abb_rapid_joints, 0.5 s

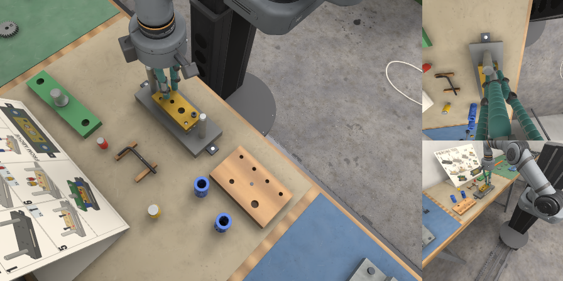R joints -19 125 54 42 -31 101 4, 79 -419 949, 1 0 -100, -62 78 0, 19. Torso joints 717. Base. Camera 405 -645 1564, -24 31 -92, 71 70 5
MoveAbsJ [-18.8,124.5,54.0,42.2,-31.0,101.2,4.4], vmax, fine, tool0;
g_MoveTo 18.6;
Set_torso [716.8];
Set_base [0.0,0.0,0.0];

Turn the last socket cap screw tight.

MoveAbsJ [-15.2,121.4,51.0,48.3,-29.6,97.2,-52.9], vmax, fine, tool0;
